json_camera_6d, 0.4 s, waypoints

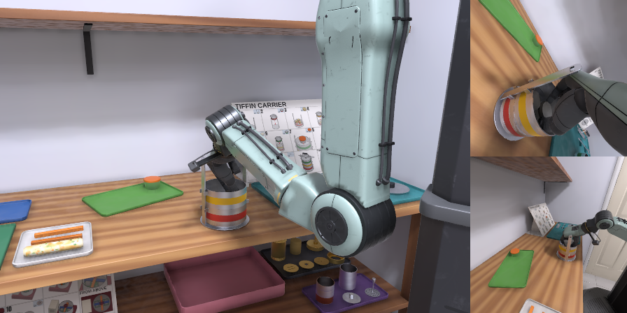R -12 91 1005, 33 82 47, -40 -33 86, 24, tips 20 26 149, 20 86 150, 8 53 80, -14 50 71. Base. Camera 433, 1 -97 -26
{"arm": {"position": [-0.012, 0.091, 1.005], "rotation": [-0.856, 0.467, -0.221, -0.400, -0.328, 0.856], "gripper": 0.024, "thumb": [0.020, 0.026, 0.149], "index": [0.020, 0.086, 0.150], "middle": [0.008, 0.053, 0.080], "ring": [-0.014, 0.050, 0.071]}, "base": [0.000, 0.000, 0.000]}

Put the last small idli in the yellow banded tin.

{"arm": {"position": [-0.012, 0.091, 1.005], "rotation": [-0.856, 0.466, -0.221, -0.400, -0.328, 0.856], "gripper": 0.026, "thumb": [0.020, 0.026, 0.149], "index": [0.020, 0.086, 0.150], "middle": [0.008, 0.053, 0.080], "ring": [-0.014, 0.050, 0.071]}, "base": [0.000, 0.000, 0.000]}
